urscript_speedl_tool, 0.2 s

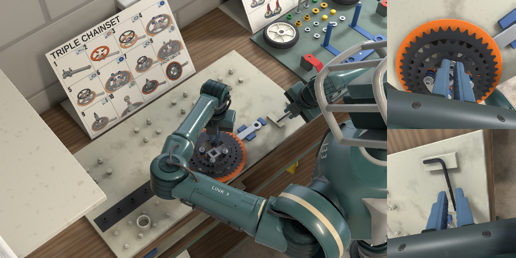R 244 1298 988, -26 91 31, 58 41 -70, 13. L 11 1284 890, -1 100 0, 98 1 -21, 8. Base. Camera 1347, -3 81 58, 100 4 0

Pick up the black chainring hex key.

speedl(in_tool([0.000, 0.000, 0.000, 0.00, 0.00, 0.00]), a=5) # right
rq_move(225) # right
speedl(in_tool([0.000, 0.000, 0.000, 0.00, 0.00, -0.54]), a=5) # left
rq_move(255) # left
set_base([0.000, 0.000, 0.00])
